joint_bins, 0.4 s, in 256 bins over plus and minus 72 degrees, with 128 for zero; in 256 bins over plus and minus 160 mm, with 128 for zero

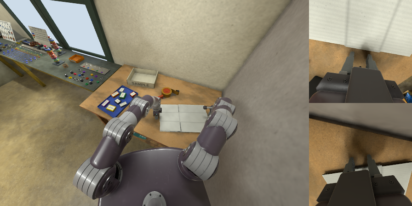R joints 46 71 32 30 -4 45 56, 416 -581 14, -1 -7 -100, -99 17 0, 40. L joints -32 74 19 46 4 40 -71, 494 -95 13, -1 -4 -100, -99 17 0, 39. Torso joints 781. Base. Camera 13 -12 858, 60 -8 -80, -13 -99 0

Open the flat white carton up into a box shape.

128 132 126 126 128 129 128 109 128 128 128 128 128 129 128 108 128 128 128 128
